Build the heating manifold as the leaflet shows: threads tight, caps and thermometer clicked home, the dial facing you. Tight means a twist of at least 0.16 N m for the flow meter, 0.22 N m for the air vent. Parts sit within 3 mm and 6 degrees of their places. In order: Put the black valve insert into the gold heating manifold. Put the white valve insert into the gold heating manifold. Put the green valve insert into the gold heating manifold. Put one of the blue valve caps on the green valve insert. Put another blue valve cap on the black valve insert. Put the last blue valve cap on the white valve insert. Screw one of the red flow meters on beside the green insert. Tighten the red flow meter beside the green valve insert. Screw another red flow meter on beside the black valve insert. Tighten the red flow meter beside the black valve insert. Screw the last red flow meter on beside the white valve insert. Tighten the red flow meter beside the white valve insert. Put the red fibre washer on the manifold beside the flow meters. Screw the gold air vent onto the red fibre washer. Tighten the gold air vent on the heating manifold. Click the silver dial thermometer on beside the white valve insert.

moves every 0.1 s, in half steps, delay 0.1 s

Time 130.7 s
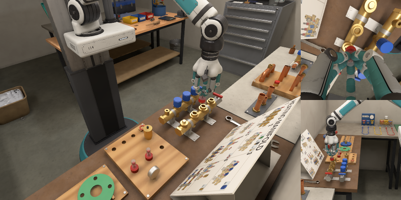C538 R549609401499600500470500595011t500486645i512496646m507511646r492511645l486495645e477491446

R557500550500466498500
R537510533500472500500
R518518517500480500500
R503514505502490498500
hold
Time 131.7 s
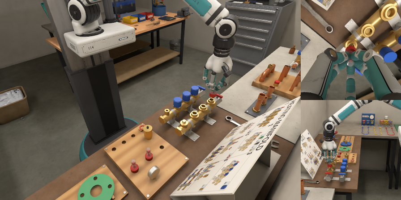C538 R563613412500600500443500582011t500486645i512496646m507511646r492511645l486495645e484497451

R498514500
R498506500
hold
Rt499508496i488504493m493489493r507489493l512504493
Rt499509495i486504492m492487492r509487492l514504492
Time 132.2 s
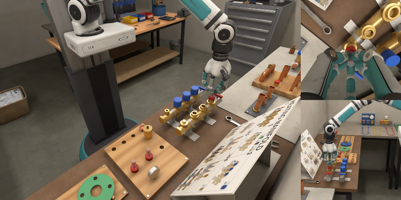C538 R562617412500600500443500582011t500487645i512496646m507511646r492511645l487496645e485499450

R498498498500504500500t499511494i485505490m491486490r510486490l516505490
R498498498500522500500t499510494
R498500498500546500500t499510494i485504491r509487490l515505491
R498500498500572498500t499509495i486504492m491487491r508487491l514504492
R498498498500594498500
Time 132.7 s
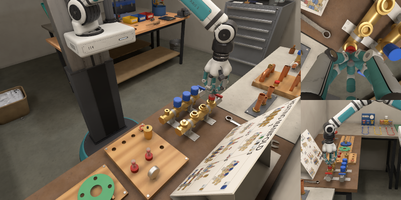C538 R562617412500600500465500593010t500487645i512496645m508511646r492511645l487496645e485499450

R498498498500604500500
R498500498500606500500
R498500498500606500500t499509495i487504492m491488492r508488492l513504492
R498498498500606500500
R498500498500606500500m491489492r507488492
